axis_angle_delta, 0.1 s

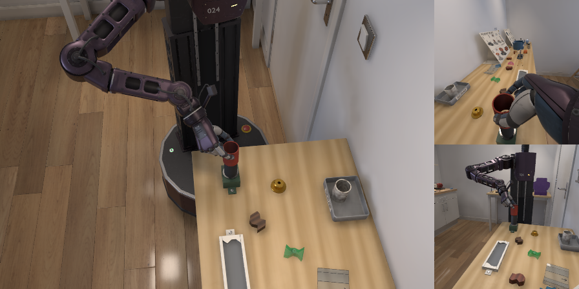R 471 -107 159, 22 67 -71, 95 -31 0, 25, tips 13 13 104, 13 65 105, 5 38 54, -9 36 48, -18 34 44. Base. Camera 1114 -356 1146, -55 18 -81, 33 94 -1

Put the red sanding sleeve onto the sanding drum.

position: 0.0 0.0 -0.5; gripper: 1.0; thumb: 0.0 0.8 -0.1; index: 0.1 -0.8 -0.1; middle: 0.0 0.0 0.0; ring: 0.0 -0.1 0.0; little: 0.0 0.0 0.0
base: 0.0 0.0 0.0
